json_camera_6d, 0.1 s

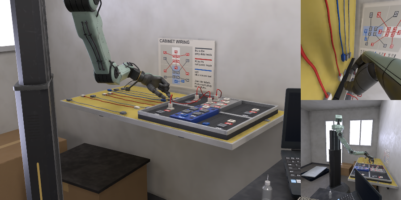R 87 -24 2063, 65 67 -36, 62 -20 76, 15, tips 20 32 149, 20 80 150, 8 52 89, -13 48 80. Base. Camera 531, -2 -97 -24
{"arm": {"position": [0.087, -0.024, 2.063], "rotation": [-0.434, 0.717, 0.545, 0.620, -0.201, 0.758], "gripper": 0.015, "thumb": [0.020, 0.032, 0.149], "index": [0.020, 0.080, 0.150], "middle": [0.008, 0.052, 0.089], "ring": [-0.013, 0.048, 0.080]}, "base": [0.000, 0.000, 0.000]}

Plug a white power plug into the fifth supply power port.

{"arm": {"position": [0.088, -0.020, 2.063], "rotation": [-0.438, 0.714, 0.546, 0.616, -0.204, 0.761], "gripper": 0.015, "thumb": [0.020, 0.032, 0.149], "index": [0.020, 0.081, 0.150], "middle": [0.008, 0.052, 0.089], "ring": [-0.013, 0.048, 0.080]}, "base": [0.000, 0.000, 0.000]}
